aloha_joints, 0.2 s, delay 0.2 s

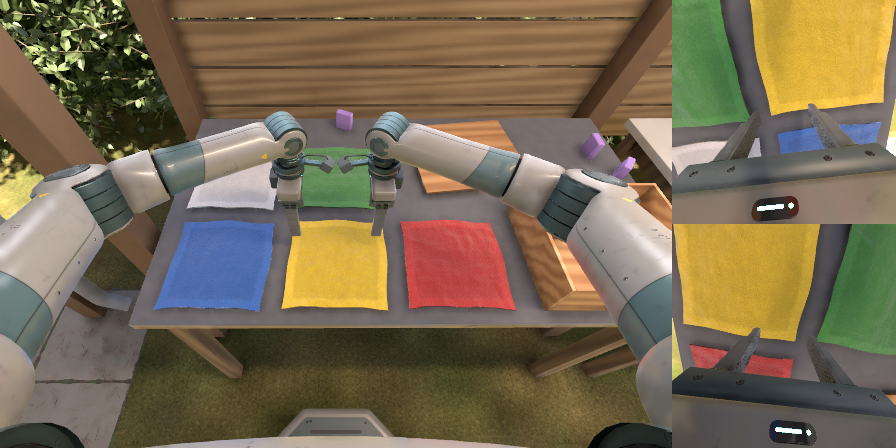R joints 61 22 -78 83 64 -87 -31, 637 -100 77, 0 0 -100, 100 0 0, 84. L joints 63 22 -80 83 -115 86 -31, 638 99 77, 0 0 -100, -100 0 0, 85. Torso joints 842. Base. Head 0 54. Camera 130 0 757, 58 0 -81, 0 -100 0
[1.093, 0.387, -1.392, 1.445, -2.009, 1.503, -0.542, 0.66, 1.072, 0.388, -1.358, 1.451, 1.112, -1.524, -0.544, 0.66, 0.842, 0.000, 0.000, 0.000, 0.000, 0.948]

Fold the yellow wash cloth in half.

[1.060, 0.357, -1.410, 1.363, -2.034, 1.449, -0.576, 0.38, 1.032, 0.375, -1.369, 1.392, 1.082, -1.464, -0.578, 0.39, 0.842, 0.000, 0.000, 0.000, -0.002, 0.949]
